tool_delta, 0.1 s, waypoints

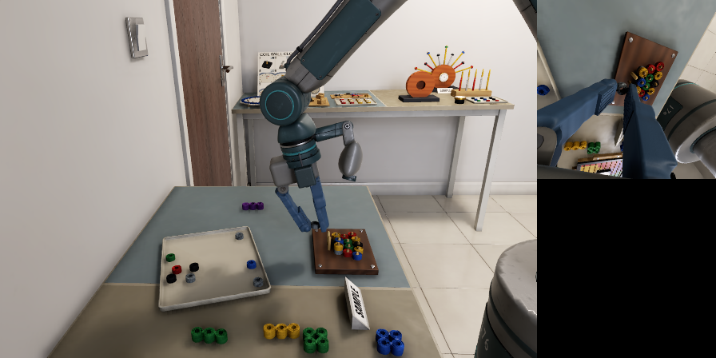R 88 361 651, 25 97 -2, 97 -25 -6, 16. Base. Camera 432, -1 38 93, 100 3 0

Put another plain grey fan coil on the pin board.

R494525517499500500496 B501500500
